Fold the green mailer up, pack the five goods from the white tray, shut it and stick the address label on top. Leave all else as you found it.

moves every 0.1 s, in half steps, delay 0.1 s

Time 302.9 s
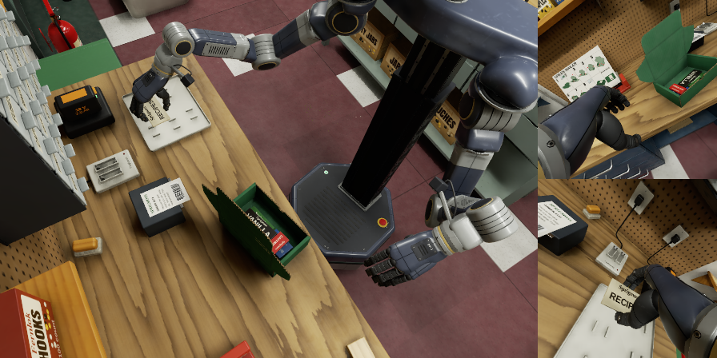C562 R423727424497600499415497447050t514513624i523578625m506579625r490543556l478542551e502715477 L568707312477597507587518547060t515491624i521416625m504416625r487415621l472413609e624729351

R578492427500494498500e512516477
R578500425500492500500t502513499e514516475
R578502427502494500500e512514473
R578502429502494498500e508512471
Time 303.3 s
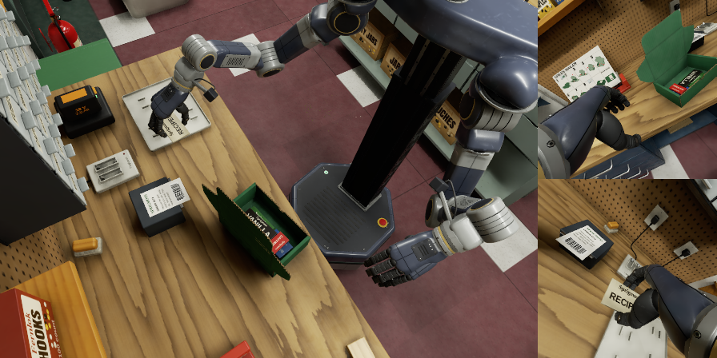C562 R440725408498600499418497443050t514513624i523578625m506579625r490543556l478542551e504718473 L568707312477597507587518547060t515491624i521416625m504416625r487415621l472413609e624728351

R578502427500494498500e505510469
R578502427500494498500e503508468
R578500427500494498500e501504466
R578500427500494500500e499500464
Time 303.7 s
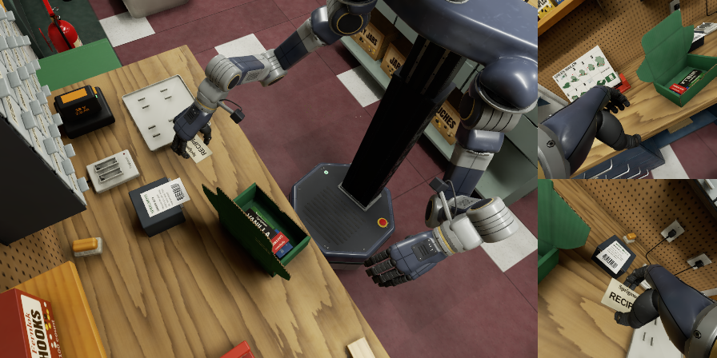C562 R457725392499600499420499440050t515513625i523578625m506579625r490543556l478542551e505721466 L568707312477597507587518547060t515491624i521416625m504416625r487415621l472413609e624729351

R578502429500494500500
R578502429500494498500
R576502427500494498500
R576500427500494500500
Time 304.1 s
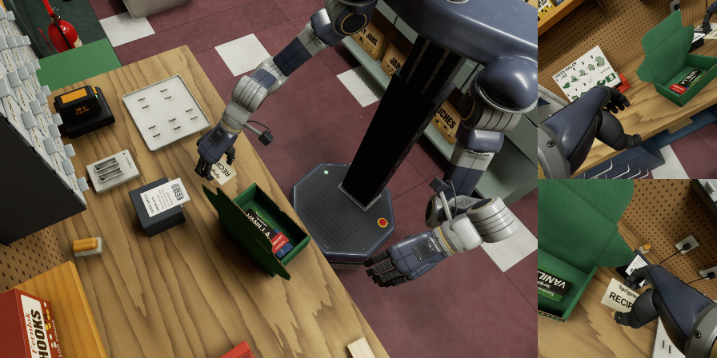C562 R474726376500600499423499436050t515513625i523578625m506579625r490543556l478542551e506721457 L568707312477597507587518547060t515491624i521416625m504416625r487415621l472413609e624729351

R578500429500494500500
R578500429500494500500e495482444
R576504429500494500500
R570514432500494500500
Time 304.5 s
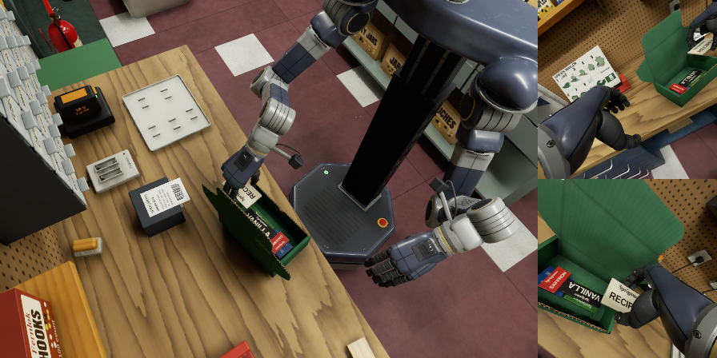C562 R491726360499600500426499433050t515513625i523578625m506579625r490543556l478542551e506718446 L568707312477597507587518547060t515491624i521416625m504416625r487415621l472413609e624729351

R561528440500494498500
R535552463
R511574485
R498576496e518522523
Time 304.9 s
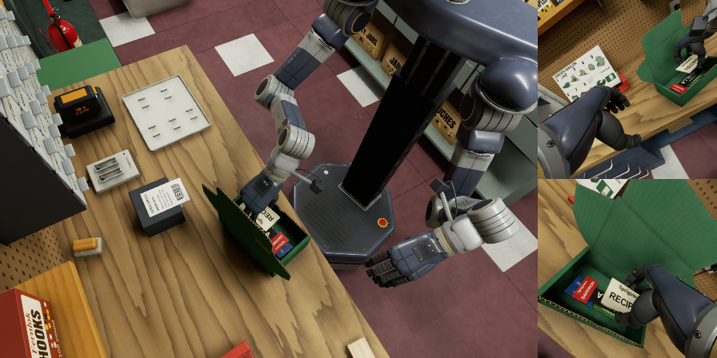C562 R501735349500600501428501431050t515513625i523578625m506579625r490543556l478542551e509718437 L569707312476597507587518547060t515491624i521416625m504416625r487415621l472413609e624729351

R496564500e512518521
R498548502e511514515
R500536502
R500518502
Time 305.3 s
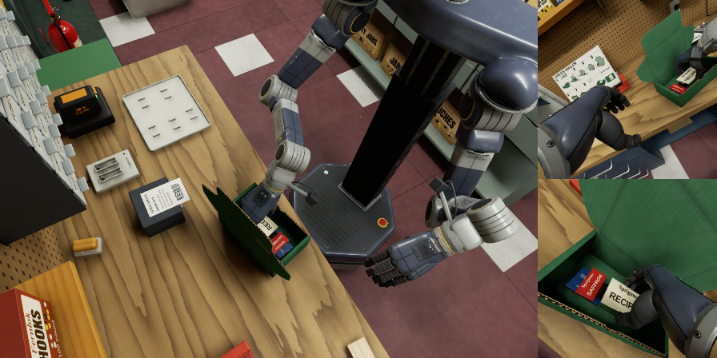C562 R500749348500600500428500431050t515513625i523578625m506579625r490543556l478542551e512722441 L568707312477597507587518547060t515491624i521416625m504416625r487415621l472413609e624729350

hold
R500498504
hold
hold
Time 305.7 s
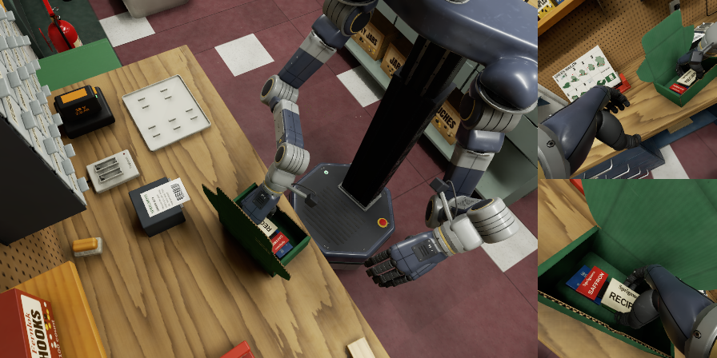C562 R500750348500600500428500431050t515513625i523578625m506579625r490543556l478542551e513723442 L568707312477597507587518547060t515491624i521416625m504416625r487415621l472413609e624729351

hold
hold
R500500502
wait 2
R500498504
hold
R500498502t500506500i500497500m500497500
Rt501500500i500499500m500499500
Rt500499500i500502500m500502500
Rt500498500i500503500m500503500
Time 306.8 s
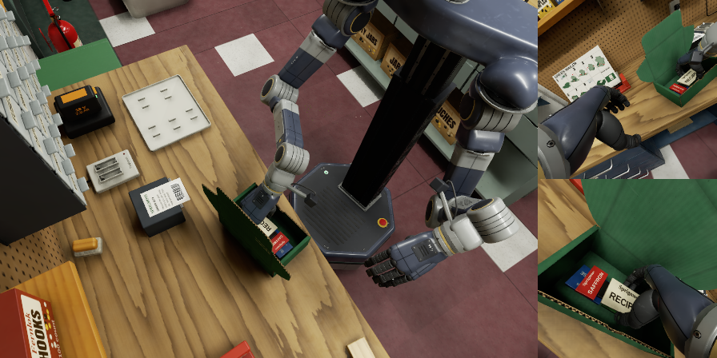C562 R500750348500600500428500431052t515512625i523578625m506579626r490543556l478542551e513723442 L568707312477597507587518547060t515491624i521416625m504416625r487415621l472413609e624729351

Rt500497500i500504500m500504500
Rt500496500i500505500m500505500r500499502l500499501
Rt500498500r500499504l501497503
Ri500503500l501498505
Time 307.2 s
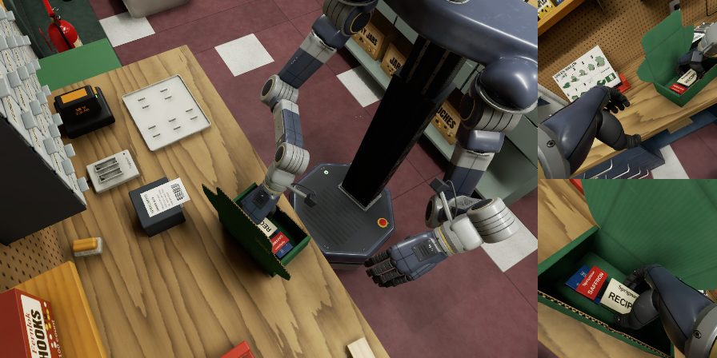C562 R500750348500600500428500431059t515508625i523582625m506583626r490543557l478541551e513723442 L568707312477597507587518547060t515491624i521416625m504416625r487415621l472413609e624729351

Rr500499506
Rr500499505l500500502
R502484504r500499504l500500502
R502458504r500500502
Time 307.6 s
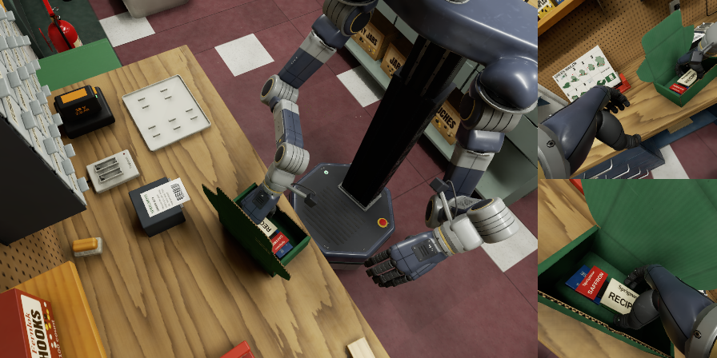C562 R500750348500600500428500431062t515508625i524585625m506585625r490541562l479539556e513723442 L568707312477597507587518547060t515491624i521416625m504416625r487415621l472413609e624729351

R502436504r500500502l500500502
R502426504
R503420508500498502500l501500502
R503418514498494502500e475472486
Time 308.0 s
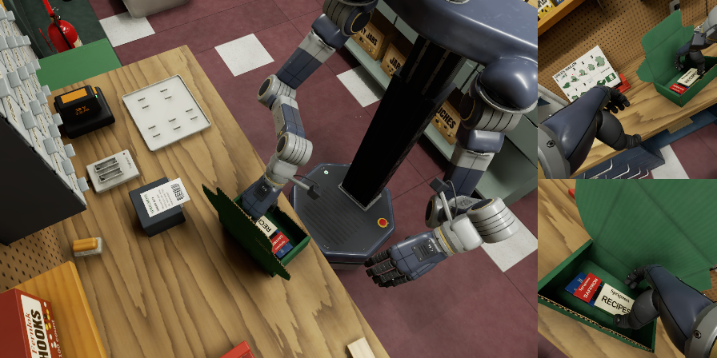C562 R501738349500600500428500431062t515508625i524585625m506585625r490541566l478539558e510720439 L568707312477597507587518547060t515491624i521416625m504416625r487415621l472413609e624729351

R504422524494486505500e476480502
R503428536491478507500e482494524
R504436544487474507500e487504535
R504442546487472507500e489506539
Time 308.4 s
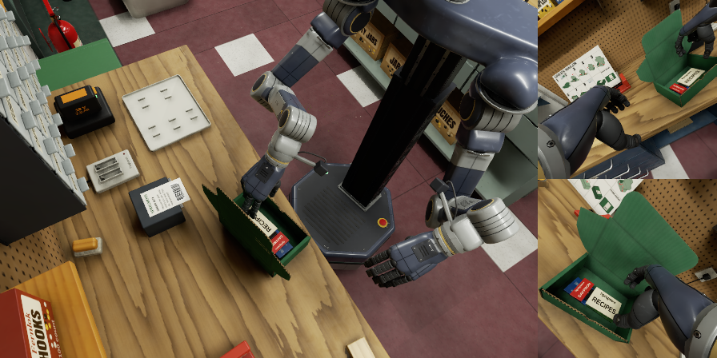C562 R501721353497600495436494424062t515508625i524585625m506585625r490541566l479539559e506716439 L568707312476597507587518547060t515491624i521416625m504416625r487415621l472413609e624729351

R504444544487472509500e489504539
R502442544487472509500
R504448542489474507500
R503454536491476507500
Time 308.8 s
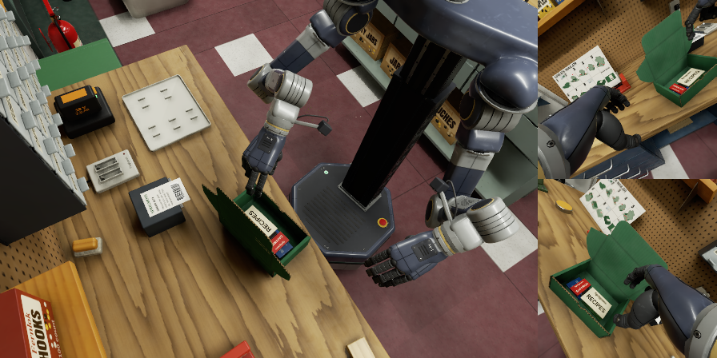C562 R501709362492598484454482413062t515508625i523585625m506585625r490541566l479539559e503717448 L568707312476597507587518547060t515491624i521416625m504416625r487415621l472413609e624729351

R502468524492484505500
R501486512
R502498504500498500500
hold
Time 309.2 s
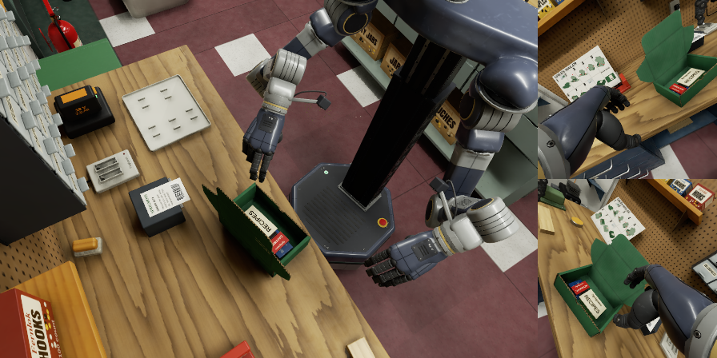C562 R502702367491597477465475410062t515508625i523585625m506585625r490541566l479539559e503717452 L568707312477597507587518547060t515491624i521416625m504416625r487415621l472413609e624729351

hold
R500498502
R500496502t500503500i500496500m500496500 L500498502502500500500t500495500i500504500m500504500r501504500l500504500
R498482498496490500500t500504500i500495500m500495500 L488502495510496503500t500488500i500512500m500512500r501512500l500512500
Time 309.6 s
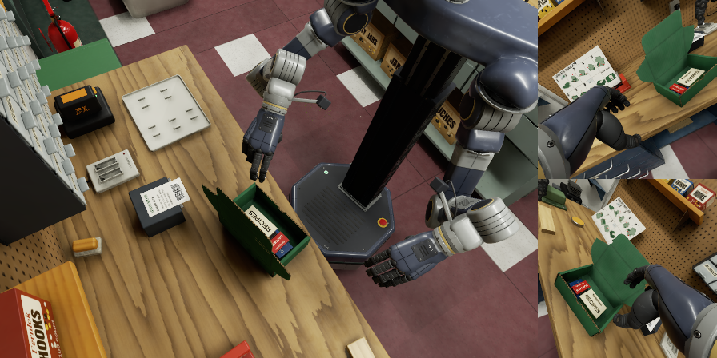C562 R502702367491597477466476409062t515508625i524585625m506585625r490541566l479539559e502717452 L568707312477597507587518547060t515491624i521416625m504416626r487415621l472413609e624729351

R494466497492478501500i500495500m500495500 L475504488521494506500t500492500i500504500m500502500r500506500l500506500
R490454495490470501500t500504500i500495500m500495500 L466506483529492508500t500499500i500502500m500502500r500502500l500501500
R488448495490468501500t500504500i500495500m500495500 L462508481533490509500t500497500i500504500m500504500r500503500l500503500
R490446495490466499500t500504500i500495500m500495500 L460508481535488509500i500505500m500506500
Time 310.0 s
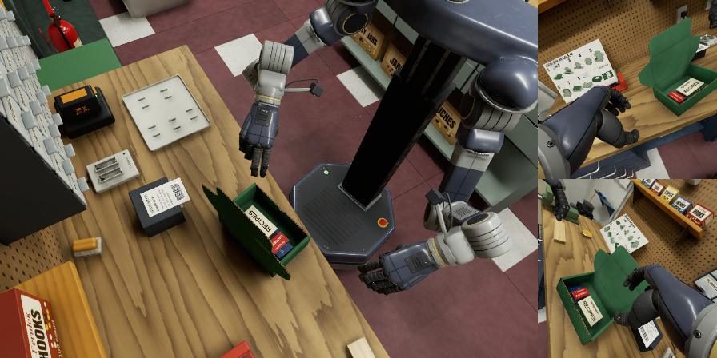C562 R500694366495596471482471406051t515512625i523579625m506579626r490541566l479539559e500714452 L562708310472593522584513553047t515483624i521422625m504421626r488422622l472420609e622727348

R489446493488466499500t500504500i500495500m500495500 L460508481535488509500r500504500l500504500
R489448493488466501500t500504500i500495500m500495500 L460508481533490509500t500493499i500504499m500502499
R489450489488466501500t500504500i500495500m500495500 L460508481533490509500t501484496i500509498m500505498
R490456475490466499500t500505500i500495500m500495500 L462508481533488509500t500498500i500502500m500501500
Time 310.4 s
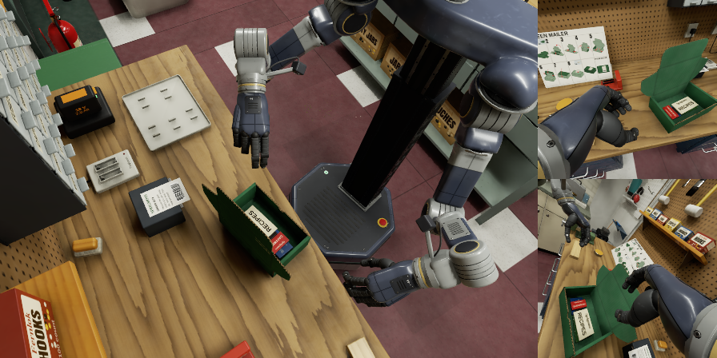C562 R498683363503593463506463407040t515517625i523572625m506572626r490541566l479539559e495708451 L553710306463582543579503562034t515477624i521429625m504428625r488427622l472425609e618725346

R488466459490466499500t500505500i500495500m500495500 L462508481533488511500t499505501i500497501m500499501
R488482437492468499500t499505500i500495500m500495500 L462510481533490511500t499509502
R489496419494472499500t499505500i500495500m500495500 L462510483533490509500m500499500
R490506411494474501500t500506500i500495500m500495500 L460510483533490509500
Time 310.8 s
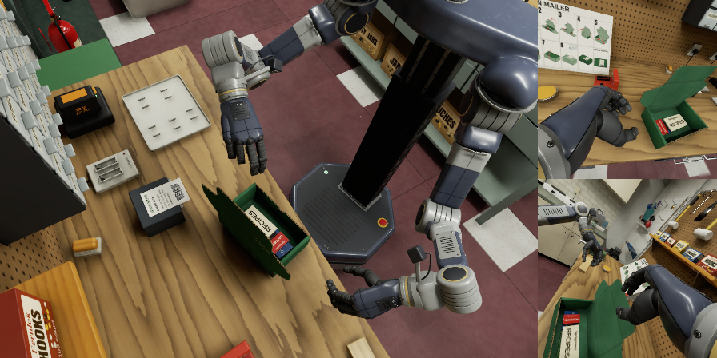C562 R495677352514590460528457414028t515523625i523566625m506566626r490541566l479539559e491701443 L544711302453566559574492567035t515478624i521428625m504428626r488427622l472425609e614724344

R492512408494478501500t500506500i500495500m500494500 L460510483535488509500
R492514410496480498500t500506500i500495500m500494500 L462510483535488509500
R492514412496480498500t500506500i500495500m500494500 L463510485533488509500
R493514420496482500500t500506500i500495500m500494500 L461510485533490509500
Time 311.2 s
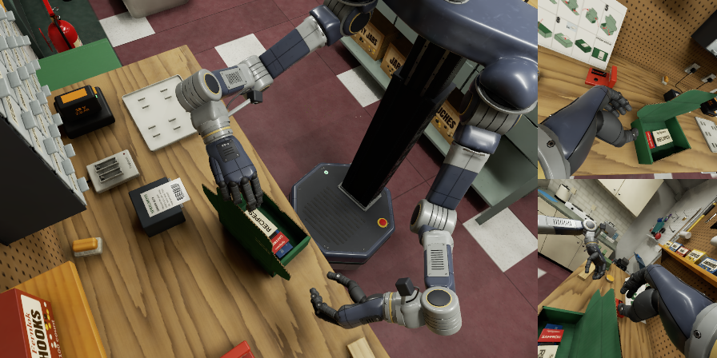C562 R494679331522589460542454422015t515530625i524560626m506559626r490541566l479539559e493692429 L535713298444545570569478569036t515479624i521428626m504428625r488427622l472425609e610722343

R494512434498486500500t500506500i500495500m500494500 L463510485533490509500
R497506464498492500500t500506500i500494500m500494500 L467508487529490508500
Rt500506500i500494500 L471506491523492506500
Rt500506500 L484502499514494503500
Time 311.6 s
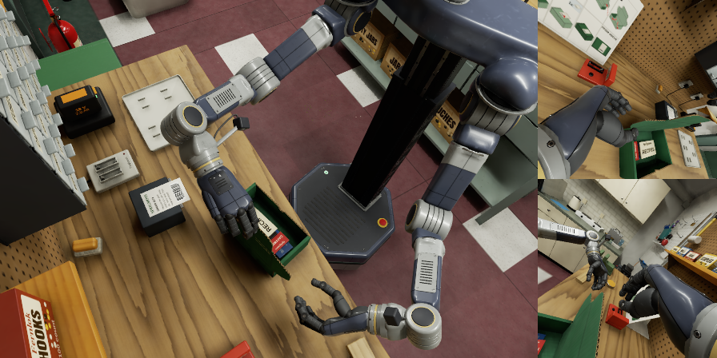C562 R493681319527588461549453427001t515537625i524554626m506552626r490541566l479539559e496682417 L526715294437524574566467567036t515479624i521428626m504428625r488427622l472425609e606721342

Rt500503499i500498499m500498499
Rt501509497i499495498m500496498r500500499l500500499 L500498504500500500500
Rt502517493i498492496m499492495r500500497l500500498
Rt502521491i497490496m499491495l501500497
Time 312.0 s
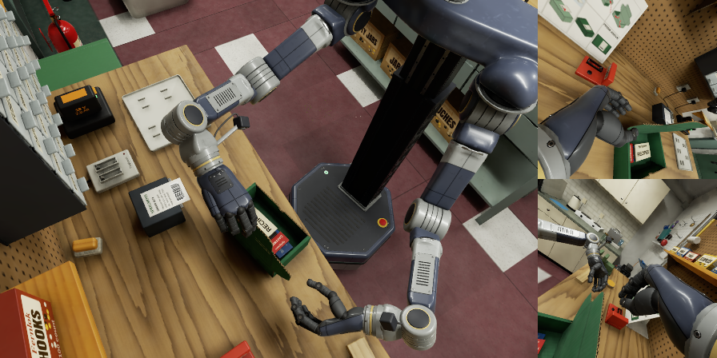C562 R493681320526588461549453427000t515541624i524550625m506550625r490541566l479539559e496682418 L525715294436521574565464567036t515479624i521428626m504428625r488427622l472425609e605720342

Rt501511496i498495498m500495497r500500497
Rt500502500i499499500m501500500r500500497l501501497
Rt500501499i500499499r500500497
Rt500502499r500500497l500501498 L500498504
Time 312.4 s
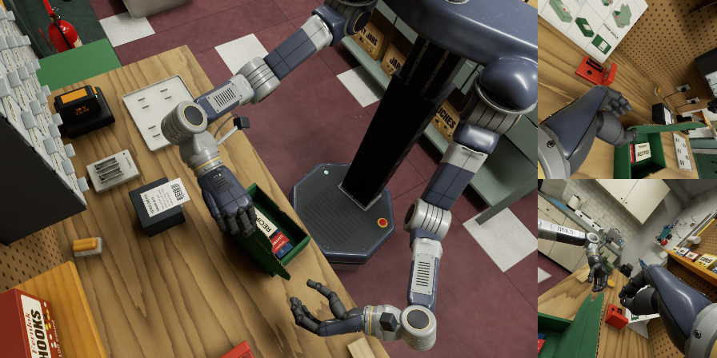C562 R493681319526588461549453427000t515542624i523551625m506550625r490540562l479540555e496682418 L525715294436521574565464567036t515479624i521428626m504428625r488427622l472425609e605720342

Rm499499500r500501498
Ri500498500
Rr500501500l500500501
Rm500499499
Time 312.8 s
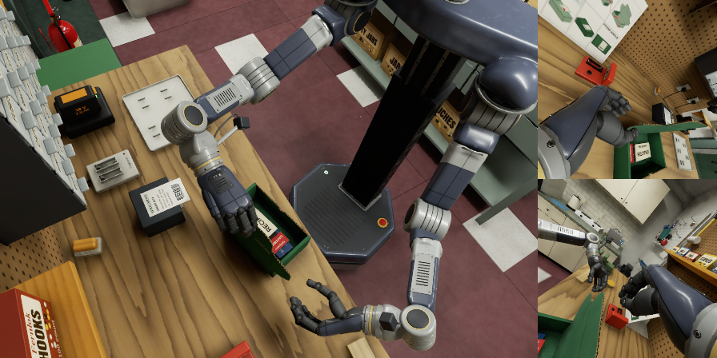C562 R493681319526588461549453427000t515542624i524551625m506550625r490541560l479540554e496682418 L525715294436521574565464567036t515479624i521428626m504428625r488427622l472425609e605720342

R502502504i499498499 L493498511
R502510504t500503499i499498499m501498499 L476498522502500498500
R500514504 L463500533504500496500
R498516504 L461500538
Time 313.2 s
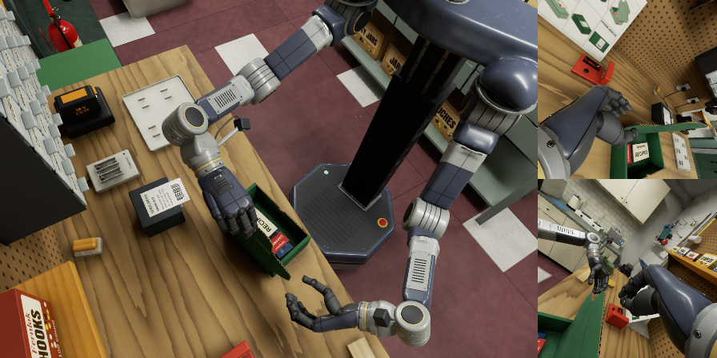C562 R493683319526588461549453427000t515542624i524550625m506550625r490542560l479540555e496683418 L521715297436521574565463566036t515479624i521428626m504428625r488427622l472425609e605721343

R500516504e498504504 L463498539
R502516504 L465496541
R502514504m499499499 L465498541
R502514502 L465498541
